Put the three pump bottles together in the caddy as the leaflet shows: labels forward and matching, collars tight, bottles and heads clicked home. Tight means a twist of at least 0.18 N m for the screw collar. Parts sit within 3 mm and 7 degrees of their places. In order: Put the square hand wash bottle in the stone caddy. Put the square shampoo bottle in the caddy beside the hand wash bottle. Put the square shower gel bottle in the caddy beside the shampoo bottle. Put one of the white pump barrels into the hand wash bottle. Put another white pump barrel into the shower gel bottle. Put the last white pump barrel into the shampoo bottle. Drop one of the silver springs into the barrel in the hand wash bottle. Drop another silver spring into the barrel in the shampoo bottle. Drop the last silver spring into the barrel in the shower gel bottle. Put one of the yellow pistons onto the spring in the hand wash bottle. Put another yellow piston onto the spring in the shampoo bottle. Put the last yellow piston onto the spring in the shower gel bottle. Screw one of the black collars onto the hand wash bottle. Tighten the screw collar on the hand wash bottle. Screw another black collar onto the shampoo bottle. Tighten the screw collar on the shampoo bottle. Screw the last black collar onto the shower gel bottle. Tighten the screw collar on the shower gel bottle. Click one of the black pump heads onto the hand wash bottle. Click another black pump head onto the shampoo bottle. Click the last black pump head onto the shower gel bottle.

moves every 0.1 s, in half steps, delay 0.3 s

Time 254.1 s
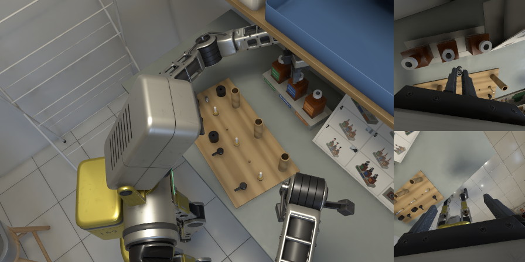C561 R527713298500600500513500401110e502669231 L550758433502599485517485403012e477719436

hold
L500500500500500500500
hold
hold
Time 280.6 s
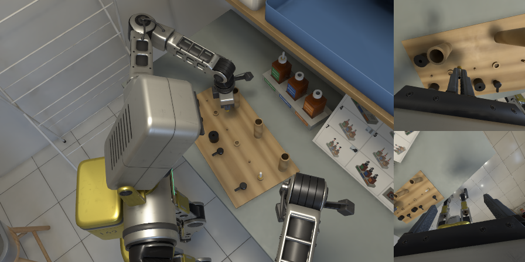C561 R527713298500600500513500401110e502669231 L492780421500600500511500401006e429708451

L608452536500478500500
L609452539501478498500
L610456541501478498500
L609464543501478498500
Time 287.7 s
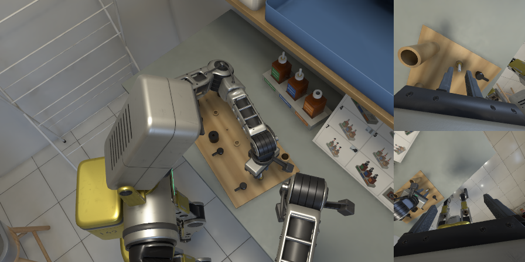C561 R527713298500600500513500401110e502669231 L515786357500600500428500430028e484735423

L500520500
hold
hold
L500498500500500500471
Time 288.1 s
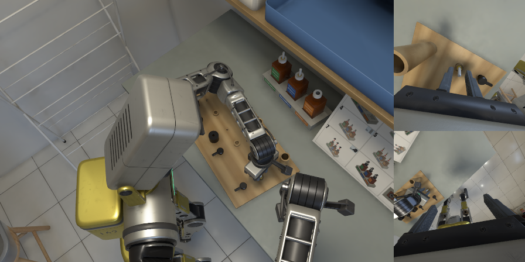C561 R527713298500600500513500401110e502669231 L515793358500600500428500430028e483738423

hold
hold
L500500500
hold
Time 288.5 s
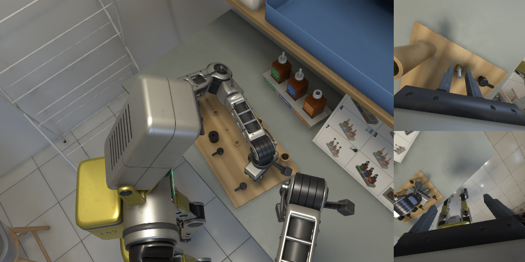C561 R527713298500600500513500401110e502669231 L515794358500600500428500430027e483739422

hold
L501486503
L503472506500496500500
L513468521500486500500
L525470542500476500500
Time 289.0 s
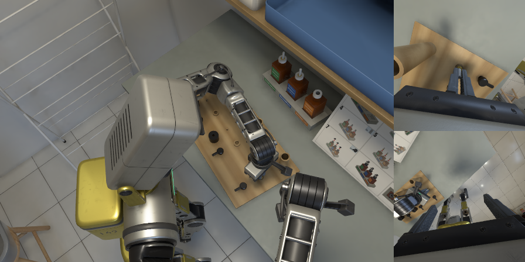C561 R527713298500600500513500401110e502669231 L515793358500600500428500430006e483739422

L538464563500464500500
L550456579499456502500
L561448587500448500500
L569446589500444500500
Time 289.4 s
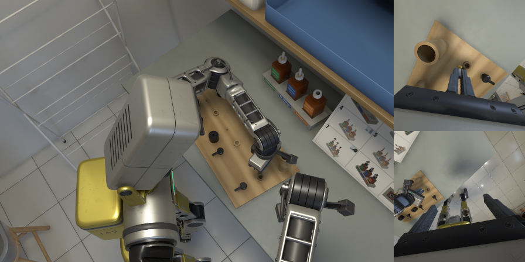C561 R527713298500600500513500401110e502669231 L519786364500600500438500421006e482735425

L574446588502444501500
L579446588502444501500e512464502
L581444585501444498500
L580444582501444498500
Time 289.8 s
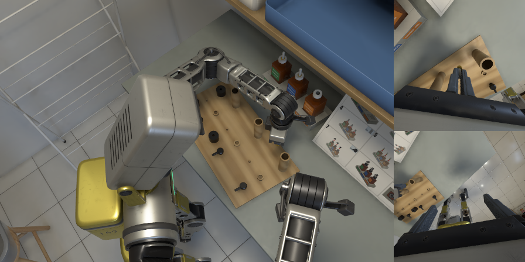C561 R527713298500600500513500401110e502669231 L533775383499600499474499404006e479729431

L580448582500446500500
L578454581501448498500
L571468570503454499500
L560482557503460499500
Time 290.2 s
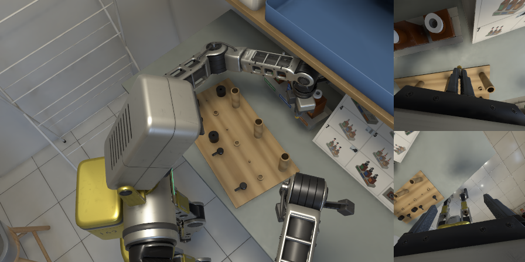C561 R527713298500600500513500401110e502669231 L550763402499600499516499401006e484722430

L542492540503472499500
L526498526502482497500
L515502513
hold
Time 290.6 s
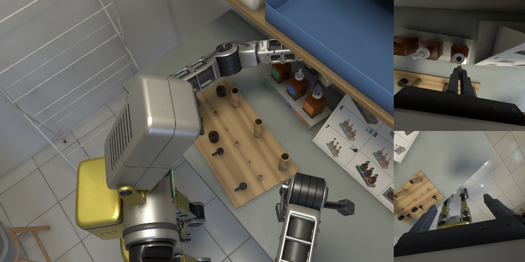C561 R527713298500600500513500401110e502669231 L564756416499600499548499412006e493714421

L501500498502500501500
hold
hold
hold
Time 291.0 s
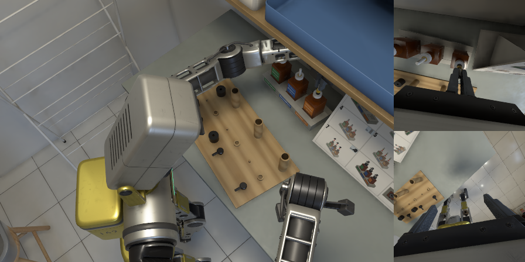C561 R527713298500600500513500401110e502669231 L567756419501600499553499415006e495713418

hold
L500502500
L500506500
L502510501
L502510501
L500510500
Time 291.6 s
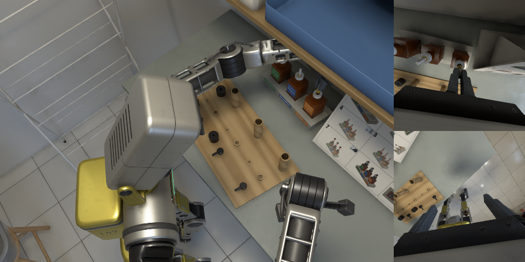C561 R527713298500600500513500401110e502669231 L567757419500600500553500415006e495712418

L500510500
L500510500
L500512500
L500510500
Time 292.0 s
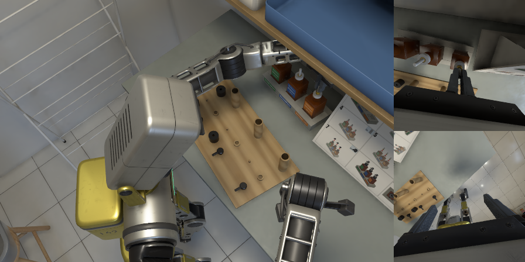C561 R527713298500600500513500401110e502669231 L567759419500600500553500415006e495713418

L500510500
hold
L500502500
L500500500
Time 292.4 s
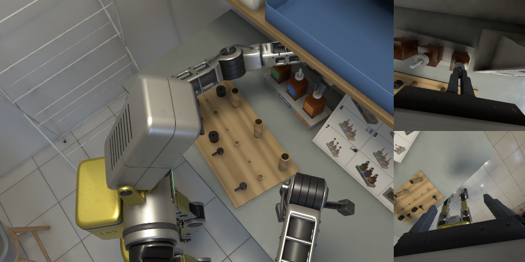C561 R527713298500600500513500401110e502669231 L567761419500600500553500415006e495715418

hold
hold
L500500500500500500514
hold
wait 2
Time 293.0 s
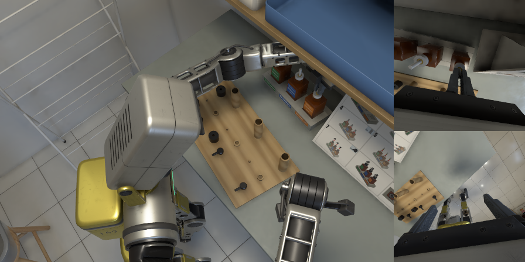C561 R527713298500600500513500401110e502669231 L567762419500600500553500415009e495715418

L500496500
L500492500
L500490500
hold
hold
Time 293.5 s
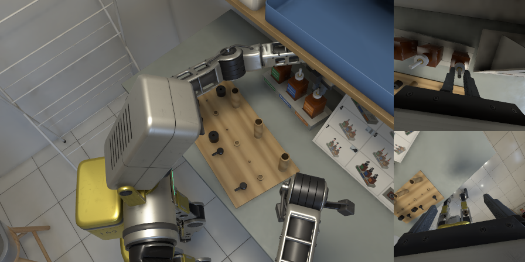C561 R527713298500600500513500401110e502669231 L567761419500600500553500415020e495715418

hold
L500484500
L496470503
L483470509501496498500
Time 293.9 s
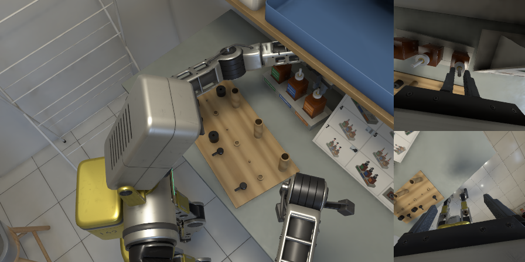C561 R527713298500600500513500401110e502669231 L567760419500600500553500415020e495714418

L462482518502490497507e462502552
L439494527502482497500
L419504534502476497515
L402520539501470498500
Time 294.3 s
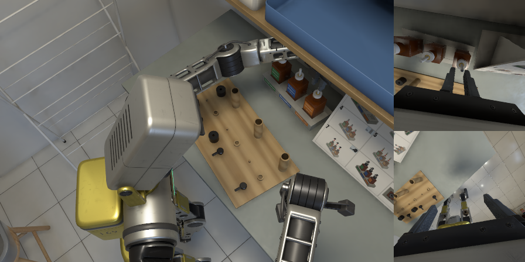C561 R527713298500600500513500401110e502669231 L564755420501600500555500416020e494713420

L393536543500466500511
L389546546500464500500
L389550546499464502509
L388550545498462503500
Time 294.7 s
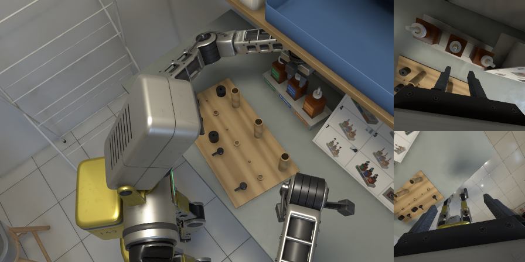C561 R527713298500600500513500401110e502669231 L546758428503600503570500428051e477717436

L388546545496460503500
L387546542497460501500
L388546540497460501500
L389548534496460503500
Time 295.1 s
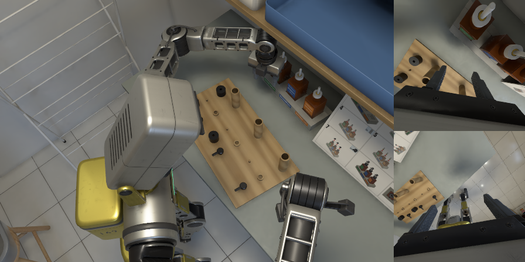C561 R527713298500600500513500401110e502669231 L521768438502600503587500451060e452718448

L395552528496462503500
L411552523497468501500e439454493
L430548518498476499500
L457540510500484500500
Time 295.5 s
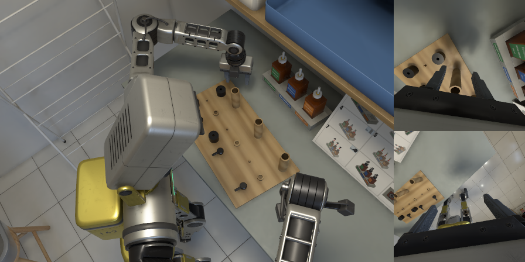C561 R527713298500600500513500401110e502669231 L497779446500600501598500479060e429707451

L476532505499492502500
L492518502
hold
hold
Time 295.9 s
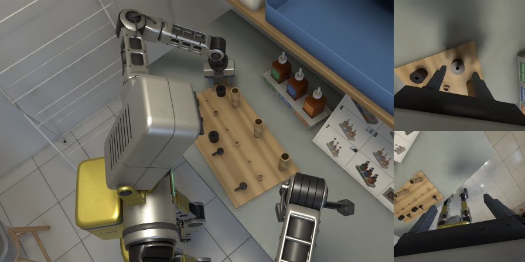C561 R527713298500600500513500401110e502669231 L484789449501600500600499496060e420700449

hold
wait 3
L499518497
L501536494
L500540496
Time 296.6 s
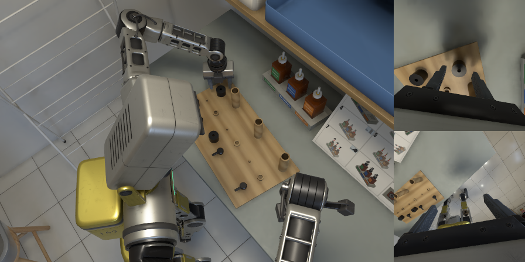C561 R527713298500600500513500401110e502669231 L483790449500600500600500496060e420700450

L500534500502498501500
L500520500
hold
hold
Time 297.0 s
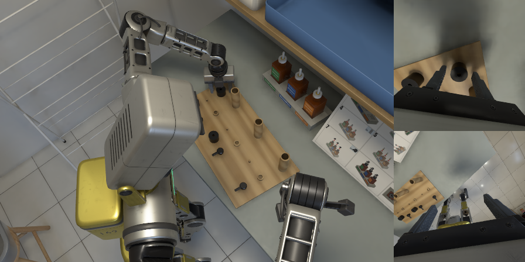C561 R527713298500600500513500401110e502669231 L483797448500600500600500496060e422702450

L498500499500500500463
hold
hold
hold
hold
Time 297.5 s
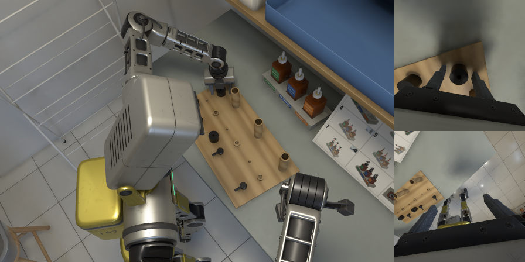C561 R527713298500600500513500401110e502669231 L483799448500600500600500497052e423704450

hold
L506488501500498500500
L512476502500492500500
L529466505498480499500
L547460510498466499500
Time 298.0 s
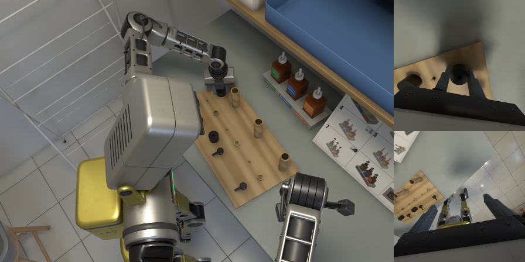C561 R527713298500600500513500401110e502669231 L483798448500600500600500497037e423703450

L564452513500452500500
L578442516500444500500
L589432518500438500500
L592426520500432500500
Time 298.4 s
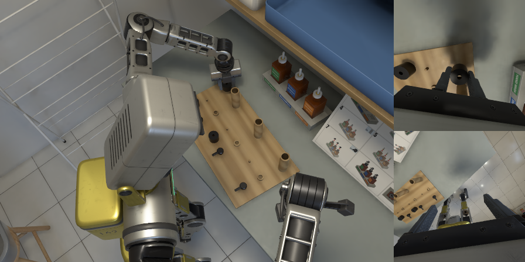C561 R527713298500600500513500401110e502669231 L491790450500600500599500517037e425705451

L594426521500430500500
L591426522500432500500
L588428520500434500500e590510482
L581434518503438499500
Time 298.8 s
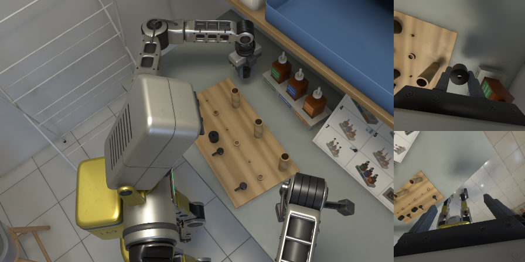C561 R527713298500600500513500401110e502669231 L510775454500600499579500561037e436712451

L569442516503450499500
L556454511502460501500
L539468508502472501500
L525480505502482501500
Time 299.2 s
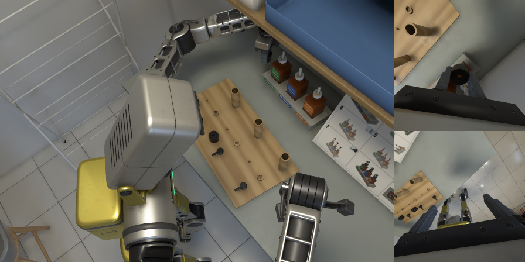C561 R527713298500600500513500401110e502669231 L529760458500600499542501591037e456716447

L511492504500490500500
hold
hold
hold
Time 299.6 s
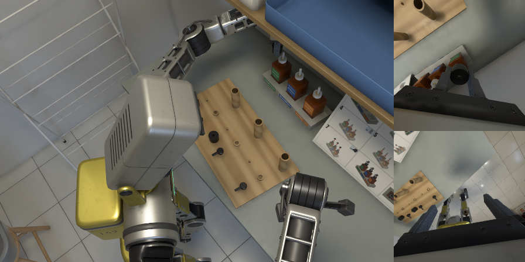C561 R527713298500600500513500401110e502669231 L537753460500600500523500597037e468713442

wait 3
L514504496
L525508491
L525518491
L519530495501500498500
